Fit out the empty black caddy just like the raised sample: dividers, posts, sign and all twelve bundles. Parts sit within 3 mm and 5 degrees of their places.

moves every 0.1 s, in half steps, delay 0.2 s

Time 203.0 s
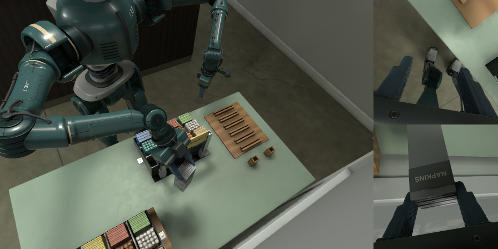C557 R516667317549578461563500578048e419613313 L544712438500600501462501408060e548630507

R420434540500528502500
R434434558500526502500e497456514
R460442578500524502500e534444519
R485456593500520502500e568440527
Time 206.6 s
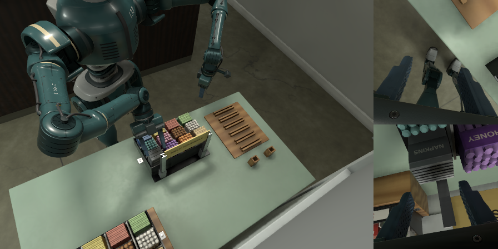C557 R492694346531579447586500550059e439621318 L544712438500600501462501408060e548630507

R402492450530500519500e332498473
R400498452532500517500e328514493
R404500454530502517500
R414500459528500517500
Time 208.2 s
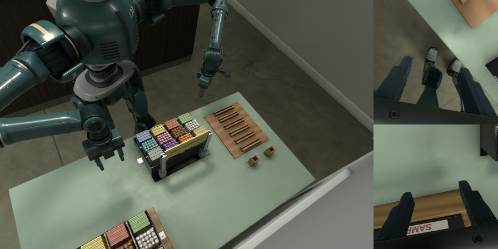C557 R456688328511598482586500550059e379623316 L544712438500600501462501408060e548630507

hold
hold
hold
hold
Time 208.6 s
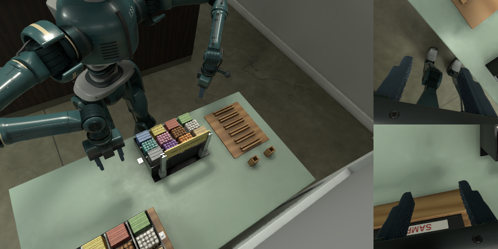C557 R456688328511598482586500550059e379623316 L544712438500600501462501408060e548630507

done
